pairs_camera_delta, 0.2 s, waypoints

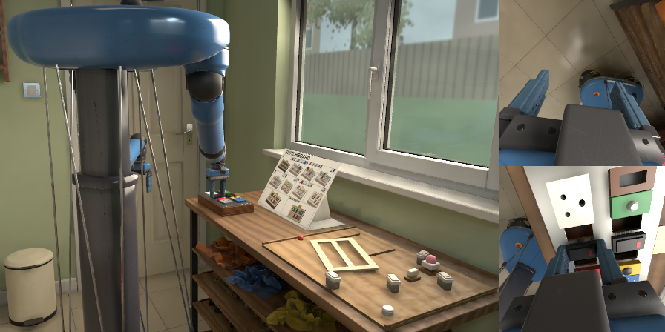R -149 132 1905, -2 98 19, 86 -8 51, 44. L -516 105 1926, -2 98 19, 94 8 -34, 94. Base. Camera 548, 2 -98 -18

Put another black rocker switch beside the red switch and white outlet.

R: position x=+0 y=+10 z=+1 rotation rx=-0.4 ry=+0.0 rz=+0.0 grip=-10 | L: position x=+1 y=+1 z=+1 rotation rx=-0.1 ry=+0.0 rz=+0.0 | base forward=+0 left=+0 turn_left=+0.0
